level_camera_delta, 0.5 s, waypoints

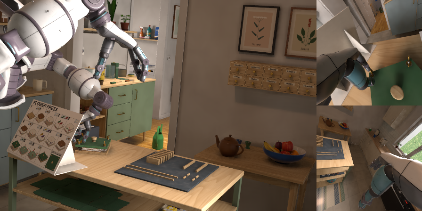R -111 155 1306, 1 100 -1, 94 -1 33, 119, tips 21 -14 152, 30 130 154, 6 130 155. L -372 615 2122, 0 100 1, 98 0 18, 15, tips 23 -33 153, 23 -82 154, 9 -55 86. Base. Camera 687, 2 18 98, 100 -8 0

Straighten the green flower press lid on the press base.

R500500499t500500500i500500500m500500500 L500474498499490500507t498505500i499496500m500500505 B500500500
